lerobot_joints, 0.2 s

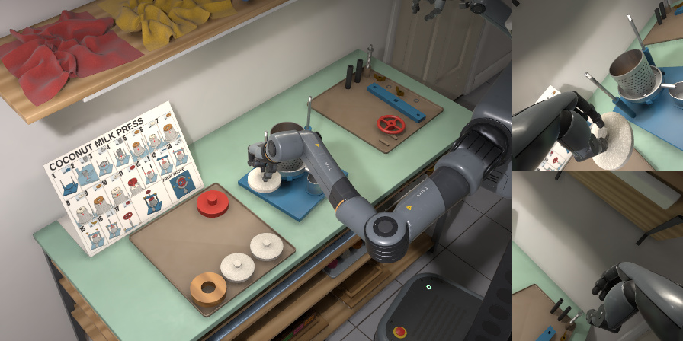R joints -12 61 33 137 57 -73 26, 490 -403 1162, 34 1 -94, 94 0 34, 27, tips 17 25 123, 25 68 124, 6 68 125, -13 40 66. L joints 15 75 -18 112 68 -54 2, 584 349 983, 8 8 -99, -88 48 -4, 8, tips 16 -28 123, 25 -59 125, 6 -45 63, -14 -43 56. Torso joints 684. Base. Camera -144 1377 2236, 42 -57 -70, -81 -59 0
{"right_j1.pos": -11.7, "right_j2.pos": 60.6, "right_j3.pos": 33.3, "right_j4.pos": 137.2, "right_j5.pos": 57.2, "right_j6.pos": -72.8, "right_j7.pos": 26.3, "right_grip.pos": 28, "right_thumb_x.pos": 17.1, "right_thumb_y.pos": 25.4, "right_thumb_z.pos": 123.4, "right_index_x.pos": 25.5, "right_index_y.pos": 68.3, "right_index_z.pos": 124.3, "right_middle_x.pos": 5.6, "right_middle_y.pos": 68.5, "right_middle_z.pos": 124.9, "right_ring_x.pos": -13.1, "right_ring_y.pos": 40.4, "right_ring_z.pos": 66.2, "left_j1.pos": 15.3, "left_j2.pos": 74.7, "left_j3.pos": -17.7, "left_j4.pos": 112.4, "left_j5.pos": 68.2, "left_j6.pos": -54.2, "left_j7.pos": 2.4, "left_grip.pos": 9, "left_thumb_x.pos": 15.6, "left_thumb_y.pos": -27.5, "left_thumb_z.pos": 123.3, "left_index_x.pos": 24.6, "left_index_y.pos": -59.4, "left_index_z.pos": 124.6, "left_middle_x.pos": 5.6, "left_middle_y.pos": -44.9, "left_middle_z.pos": 63.5, "left_ring_x.pos": -13.6, "left_ring_y.pos": -42.9, "left_ring_z.pos": 56.1, "t1.pos": 683.9, "forward.pos": 0.0, "left.pos": 0.0, "turn_left.pos": 0.0}

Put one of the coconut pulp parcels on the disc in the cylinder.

{"right_j1.pos": -11.7, "right_j2.pos": 60.6, "right_j3.pos": 33.3, "right_j4.pos": 137.1, "right_j5.pos": 57.2, "right_j6.pos": -72.7, "right_j7.pos": 26.2, "right_grip.pos": 28, "right_thumb_x.pos": 16.7, "right_thumb_y.pos": 24.8, "right_thumb_z.pos": 123.3, "right_index_x.pos": 25.5, "right_index_y.pos": 68.7, "right_index_z.pos": 124.3, "right_middle_x.pos": 5.6, "right_middle_y.pos": 68.5, "right_middle_z.pos": 124.9, "right_ring_x.pos": -13.3, "right_ring_y.pos": 40.4, "right_ring_z.pos": 66.3, "left_j1.pos": 17.1, "left_j2.pos": 76.5, "left_j3.pos": -15.8, "left_j4.pos": 119.1, "left_j5.pos": 68.0, "left_j6.pos": -58.8, "left_j7.pos": 10.0, "left_grip.pos": 0, "left_thumb_x.pos": 19.4, "left_thumb_y.pos": -44.0, "left_thumb_z.pos": 119.1, "left_index_x.pos": 23.8, "left_index_y.pos": -42.9, "left_index_z.pos": 118.1, "left_middle_x.pos": 5.6, "left_middle_y.pos": -45.0, "left_middle_z.pos": 63.5, "left_ring_x.pos": -13.4, "left_ring_y.pos": -43.0, "left_ring_z.pos": 56.2, "t1.pos": 683.9, "forward.pos": 0.0, "left.pos": 0.0, "turn_left.pos": 0.0}
